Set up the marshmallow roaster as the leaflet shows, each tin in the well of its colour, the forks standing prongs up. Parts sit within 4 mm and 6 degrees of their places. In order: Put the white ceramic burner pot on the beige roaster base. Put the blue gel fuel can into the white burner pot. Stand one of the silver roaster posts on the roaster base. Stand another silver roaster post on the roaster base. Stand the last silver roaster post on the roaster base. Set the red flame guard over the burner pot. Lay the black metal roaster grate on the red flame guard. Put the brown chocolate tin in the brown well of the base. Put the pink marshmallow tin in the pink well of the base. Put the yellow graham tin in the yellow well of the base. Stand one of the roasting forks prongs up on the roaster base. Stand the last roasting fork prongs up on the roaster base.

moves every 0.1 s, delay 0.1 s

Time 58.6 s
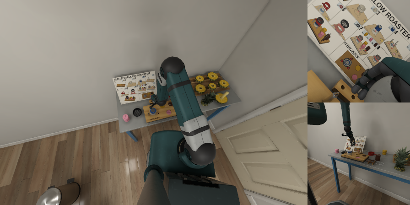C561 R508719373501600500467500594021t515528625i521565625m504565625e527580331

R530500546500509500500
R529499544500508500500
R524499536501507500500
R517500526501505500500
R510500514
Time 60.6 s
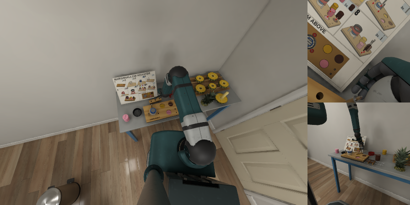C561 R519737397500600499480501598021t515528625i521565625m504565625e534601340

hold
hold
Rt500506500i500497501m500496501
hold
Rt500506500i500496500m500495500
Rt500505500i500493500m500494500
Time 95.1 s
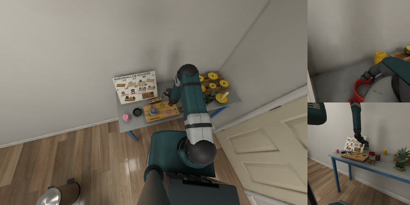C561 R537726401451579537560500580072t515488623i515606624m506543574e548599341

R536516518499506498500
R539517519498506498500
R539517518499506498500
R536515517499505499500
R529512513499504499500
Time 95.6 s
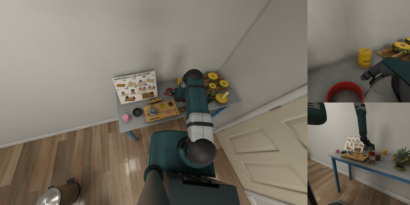C561 R555735411457581539568500574072t515488623i515606624m506543574e558609342

R521508508499503499500
R512504504
R505501501
hold
hold
R496504503500499500500
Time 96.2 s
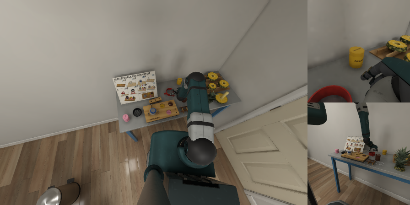C561 R561737413459582540570500572072t515488623i515606624m506543574e561612342

R492509508500498500500
R488514511500498500500
R486517512500497500500
R487517512501497500500
R488515512501498500500
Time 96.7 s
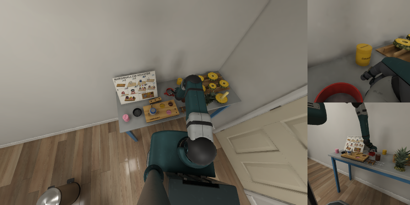C561 R555744418457582538567500574072t515488623i515606624m506543574e558621343

R490513510500498500500
R491511507
R495506504500499500500
hold
hold
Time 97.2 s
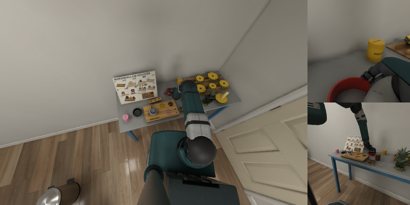C561 R551749422456582537565500576072t515488623i515606624m506543574e556628342

Rt500505501i500495501
hold
Rt500508501i500495501
Rt500507501i500497501
Rt500504501i500495501
Rt500507502i500489502m500500498
Rt500512502i500483502m500500497
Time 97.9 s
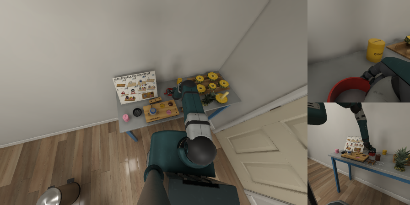C561 R551749422456582537565500576063t515494624i515600625m506543574e556628342

Rt500516502i500484502m500500497
Rm500500497
R500500500499499499500m500500497
R500500500498497497500m500500497
R499500501497496496500m500500497
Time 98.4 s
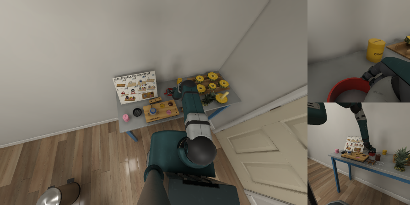C561 R551749422457583536564500577061t515494624i515597625m506544569e556627342

R499499501496496496500
R499499500497496496500m500500497
R500500500497496496500
R500500501m500500497
hold
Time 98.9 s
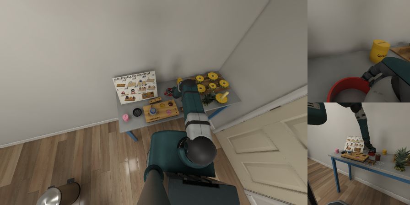C561 R551749422461588528558500581061t516494624i515597625m506544565e556626342

hold
Rt500521502i501482502m500501499
R500498500t500522502i501481502
R499490499i501480502
R498480497t500521502
R493470490500499500500
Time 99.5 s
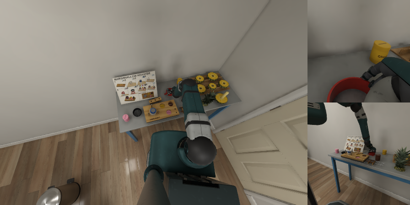C561 R551746421461588528558500582061t515495624i516597625m506545563e555621343

R486464482500498500500
R479466473500496500500
R473470466500495500500
R469474462499494500500
R468476461499494500500
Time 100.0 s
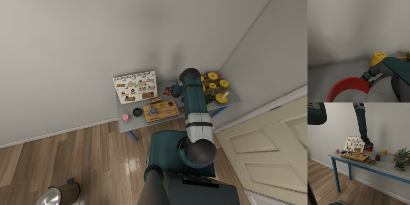C561 R542729408459588526553499585061t515495624i516597625m506545563e550599341

R468479460500494500500
R467480459500493500500
R466483458499492500500
R465485458499492500500
R465488458500491501500
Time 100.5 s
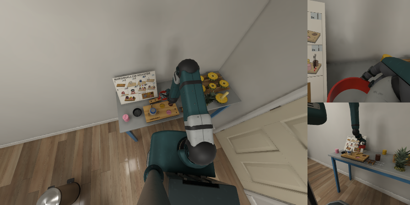C561 R526718386457588520542500591061t515495624i516597625m506545563e540586336

R465490458500491501500
R464493457499490500500
R465496457499489500500
R469502462500490500500
R475507470500492501500
